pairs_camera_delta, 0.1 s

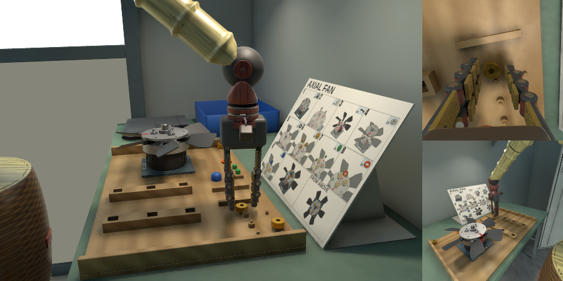R 69 124 792, 2 96 28, 100 -3 3, 36. Base. Camera 387, -3 -96 -28

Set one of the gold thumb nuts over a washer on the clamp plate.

position x=+0 y=+9 z=+2 rotation rx=+0.0 ry=+0.1 rz=-0.1 | base forward=+0 left=+0 turn_left=+0.0
